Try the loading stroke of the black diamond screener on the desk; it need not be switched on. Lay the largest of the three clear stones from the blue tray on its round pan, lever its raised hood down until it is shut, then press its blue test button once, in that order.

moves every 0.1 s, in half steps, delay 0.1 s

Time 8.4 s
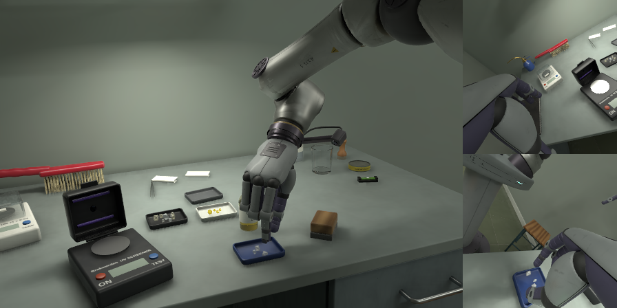C516 R508579400484598487453481414015t516525637i525577638m506536598r489531588 L423526347500600501555501416106t517512636i528385637m505384638r482384634

R495516496500498500500
R500516500
R500514500
R500508500
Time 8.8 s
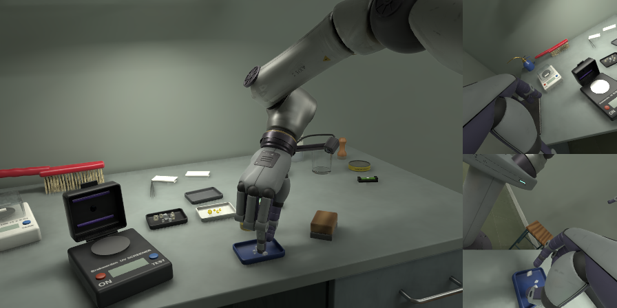C516 R506582399485598487455482413015t516525637i525577638m506536598r489531588 L423526347500600501555501416106t517512636i528385637m505384638r482384634

hold
hold
R502502501t500505500i500498500
R502502504503500500500t500507500i499493500
R504502505i499489500
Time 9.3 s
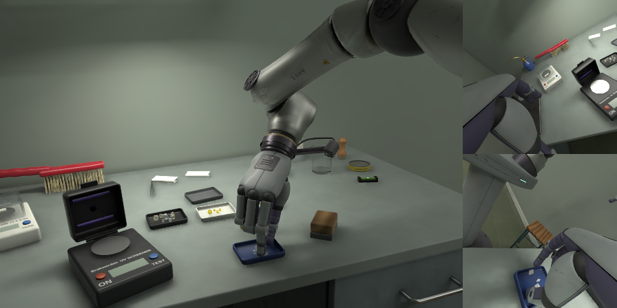C516 R506583399485598488455482413013t516527637i525576638m506536598r489531588 L423526347500600501555501416106t517512636i528385637m506384638r482384634

R504502505503500500500t500505500
R504504505507500498500t500504500
R502504504510500497500t500505500
R502506504511500499500t500502499i500496499
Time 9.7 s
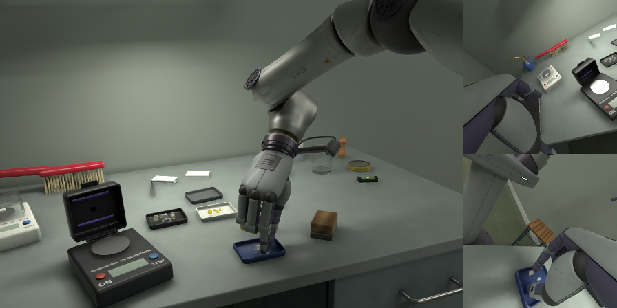C516 R507583400486599491455486412002t517534637i524568638m506536598r489531588 L423526347500600501555501416106t517512636i528385637m506384638r482384634

R504508505511500499500t500506498i499491497m500499497r500499497
Rt501510497i499486496m500498495r500498495
R502508501504500498500t501511497i499486496m500498495
Rt500505499i499495499m500498495r500499495
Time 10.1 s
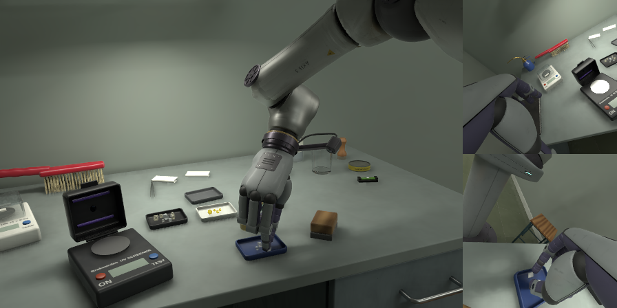C516 R507583401487599496454491411000t517539636i523561636m506536596r489530585 L423526347500600501555501416106t517512636i528385637m506384638r482384634

Rt499499500i500503501m500498495r500499495
R500504503t499501500i500502501m500499496
R499492502501506498500t499500500i500504501m500499499r500499500
R497478498501514498500t499497501i500508502m500501503r500501506
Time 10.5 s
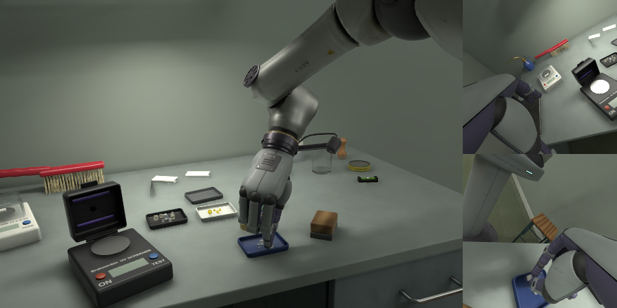C516 R507583401487599497454492411000t517541635i523556635m505535592r489529579 L423526347500600501555501416106t517512636i528385637m506384638r482384634

R495476496501524496500t499494502i501510503r500502509
R494484498502532494500m500501504
R494492498503534492500m500501503
R496494499503534492500m500501503
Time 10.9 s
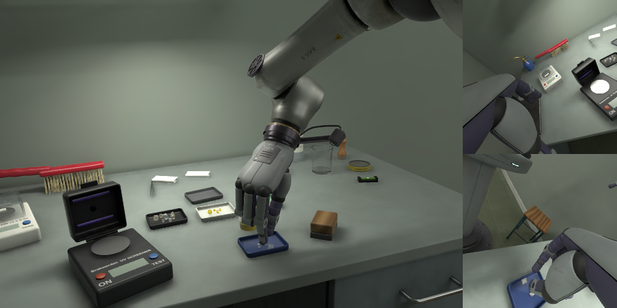C516 R507580401490600500440494420000t517536637i524566638m506535595r489530587 L423526347500600501555501416106t517512636i528385637m506384638r482384634

R496498499503534492500m500501503
R496500499503534492500
R494500498502534494500
R496500499502534494500
